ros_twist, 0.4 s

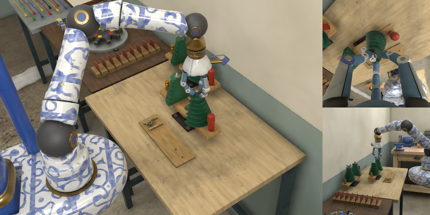R 518 165 189, 0 0 -100, -68 -73 0, 22, tips 0 -19 147, 16 10 147, -17 9 147. Base. Camera 257 -822 1040, 10 74 -67, 97 -21 -10

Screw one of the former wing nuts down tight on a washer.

twist: {linear: {x: 0.000, y: 0.000, z: 0.053}, angular: {x: 0.00, y: 0.00, z: 0.48}}
gripper: {position: 0.021}
thumb: {thumb_x: 0.000, thumb_y: 0.000, thumb_z: 0.000}
index: {index_x: 0.000, index_y: 0.000, index_z: 0.000}
middle: {middle_x: 0.000, middle_y: 0.000, middle_z: 0.000}
cmd_vel: {linear: {x: 0.000, y: 0.000}, angular: {z: 0.000}}
